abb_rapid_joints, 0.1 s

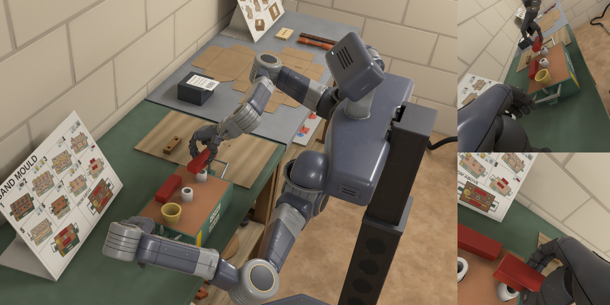R joints 3 98 -86 100 57 -103 101, 452 47 1028, 9 -2 -100, 98 -16 9, 30, tips 15 24 124, 24 69 126, 6 69 125, -10 43 56, -22 42 51. L joints 84 85 -63 61 121 -109 -79, 391 479 1062, 6 -16 -98, -35 92 -17, 62, tips 15 -8 125, 21 -85 126, 4 -85 126, -13 -86 122, -28 -87 109. Torso joints 553. Base. Camera -123 1276 2109, 29 -73 -61, -91 -42 7
T_ROB_R: MoveAbsJ [2.5,98.1,-85.9,99.7,57.2,-103.2,100.8], vmax, fine, tool0;
T_ROB_R: g_MoveTo 30.1;
T_ROB_R: Set_thumb [14.9,23.8,124.4];
T_ROB_R: Set_index [24.4,68.7,125.6];
T_ROB_R: Set_middle [5.7,69.2,125.2];
T_ROB_R: Set_ring [-10.0,42.5,56.2];
T_ROB_R: Set_little [-21.7,41.5,51.3];
T_ROB_L: MoveAbsJ [83.7,84.6,-62.6,60.7,121.1,-109.1,-78.9], vmax, fine, tool0;
T_ROB_L: g_MoveTo 62.2;
T_ROB_L: Set_thumb [15.0,-7.8,124.5];
T_ROB_L: Set_index [21.2,-84.9,125.6];
T_ROB_L: Set_middle [3.8,-85.1,125.6];
T_ROB_L: Set_ring [-12.8,-85.8,121.9];
T_ROB_L: Set_little [-27.7,-87.4,109.2];
Set_torso [553.2];
Set_base [0.0,0.0,0.0];

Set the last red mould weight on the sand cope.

T_ROB_R: MoveAbsJ [-5.4,100.9,-88.6,97.0,60.0,-101.8,103.2], vmax, fine, tool0;
T_ROB_R: g_MoveTo 15.6;
T_ROB_R: Set_thumb [17.9,54.2,113.4];
T_ROB_R: Set_index [22.1,51.6,120.6];
T_ROB_R: Set_middle [5.2,55.2,119.7];
T_ROB_R: Set_ring [-10.5,42.1,56.6];
T_ROB_R: Set_little [-21.0,40.7,52.1];
T_ROB_L: MoveAbsJ [83.7,84.5,-62.6,60.9,121.0,-109.1,-78.9], vmax, fine, tool0;
T_ROB_L: Set_thumb [15.0,-7.9,124.5];
T_ROB_L: Set_index [21.2,-85.1,125.6];
T_ROB_L: Set_middle [3.8,-84.7,125.5];
T_ROB_L: Set_ring [-12.7,-85.3,121.8];
T_ROB_L: Set_little [-27.8,-87.4,109.2];
Set_base [0.0,0.2,0.0];
